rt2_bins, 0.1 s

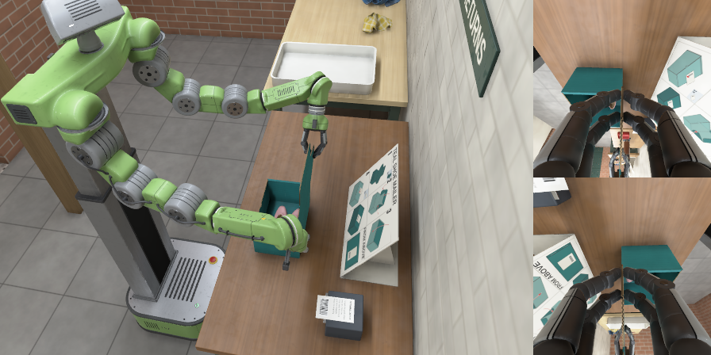R 638 -198 210, 0 47 -88, -100 0 0, 0, tips 18 -7 147, 18 8 147, -18 7 147, -18 -7 147. L 636 212 210, 0 -47 -88, 100 1 0, 0, tips 19 7 147, 18 -8 147, -18 -8 147, -18 7 147. Base. Camera 779 -924 1305, -19 66 -73, 97 22 -6

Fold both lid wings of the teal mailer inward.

0 127 128 128 128 128 124 255 128 131 126 128 125 125 128 125 125 128 131 125 127 128 128 128 128 132 254 128 125 126 128 132 124 128 131 125 128 124 124 128 128 128
